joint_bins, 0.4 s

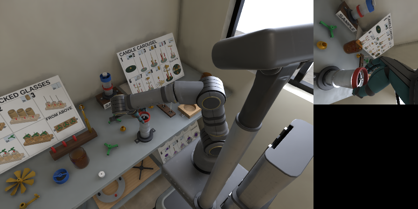R joints -52 8 -7 104 -38 91 85, 355 144 154, -27 -32 -91, 75 -66 0, 52, tips 13 5 105, 17 70 105, 3 70 105. Torso joints 455. Base. Camera -135 475 816, 54 -45 -71, -64 -77 0

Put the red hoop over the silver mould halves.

128 135 128 133 129 121 133 119 128 128 128 128 128 128 128 128 128 128 128 128 128
